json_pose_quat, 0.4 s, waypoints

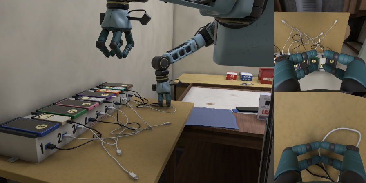R 351 -287 844, -13 -2 -99, -20 98 0, 0, tips 19 -6 110, 19 7 110, -19 6 108, -19 -6 108. L 372 196 1127, 7 0 -100, -1 100 0, 12, tips 19 15 109, 19 -14 109, -19 -14 109, -19 14 109. Base. Camera 79 779 1199, 36 -90 -24, -93 -37 -1
{"right": {"position": [0.351, -0.287, 0.844], "rotation": [0.066, 0.099, -0.993, 0.006], "gripper": 0.000, "thumb": [0.019, -0.006, 0.110], "index": [0.019, 0.007, 0.110], "middle": [-0.019, 0.006, 0.108], "ring": [-0.019, -0.006, 0.108]}, "left": {"position": [0.372, 0.196, 1.127], "rotation": [0.036, -0.003, 0.999, -0.001], "gripper": 0.012, "thumb": [0.019, 0.015, 0.109], "index": [0.019, -0.014, 0.109], "middle": [-0.019, -0.014, 0.109], "ring": [-0.019, 0.014, 0.109]}, "base": [0.000, 0.000, 0.000]}

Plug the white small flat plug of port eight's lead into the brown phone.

{"right": {"position": [0.344, -0.288, 0.842], "rotation": [0.069, 0.097, -0.993, 0.006], "thumb": [0.019, 0.000, 0.109], "index": [0.019, 0.001, 0.109], "middle": [-0.019, 0.002, 0.109], "ring": [-0.019, -0.002, 0.109]}, "left": {"position": [0.373, 0.196, 1.127], "gripper": 0.013}}
